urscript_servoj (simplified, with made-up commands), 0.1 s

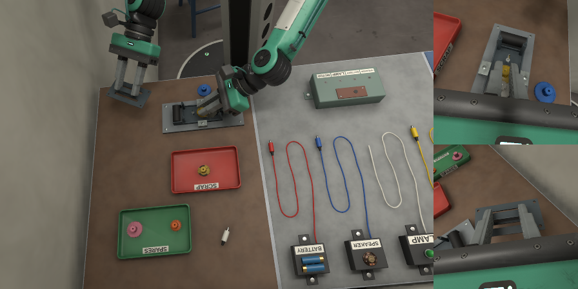R joints -1 9 -49 85 -47 -41 -111, 486 -4 94, 82 14 -56, 16 -99 -1, 39. L joints -18 7 -2 84 70 -40 93, 413 171 37, 57 -59 -58, -72 -69 -1, 11. Torso joints 930. Base. Camera 679 434 691, -28 -25 -93, -54 84 -7
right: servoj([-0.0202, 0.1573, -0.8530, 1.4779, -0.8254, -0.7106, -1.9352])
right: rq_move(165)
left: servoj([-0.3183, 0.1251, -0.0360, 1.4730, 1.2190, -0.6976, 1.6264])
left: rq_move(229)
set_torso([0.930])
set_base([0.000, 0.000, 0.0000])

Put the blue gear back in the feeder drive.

right: rq_move(188)
left: servoj([-0.3177, 0.1249, -0.0360, 1.4708, 1.2201, -0.6976, 1.6252])
left: rq_move(206)
set_base([0.000, 0.000, -0.0004])
